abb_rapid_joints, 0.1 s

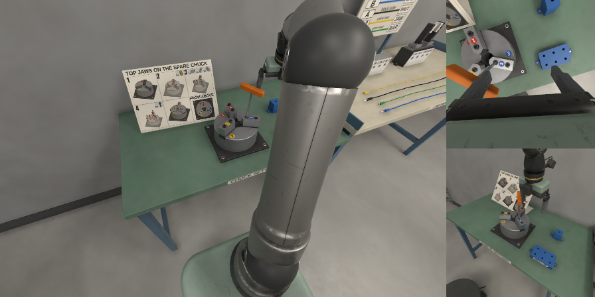R joints 28 18 -5 89 7 59 -22, 528 -285 1094, 25 -6 -97, -24 -97 0, 110. Torso joints 479. Camera 4 122 1486, 60 -23 -77, -36 -93 0
MoveAbsJ [28.3,18.3,-4.8,88.8,7.3,58.9,-21.9], vmax, fine, tool0;
g_MoveTo 109.6;
Set_torso [479.5];

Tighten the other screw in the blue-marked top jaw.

MoveAbsJ [25.5,14.7,-4.4,93.8,5.9,57.3,-18.4], vmax, fine, tool0;
g_MoveTo 110.0;
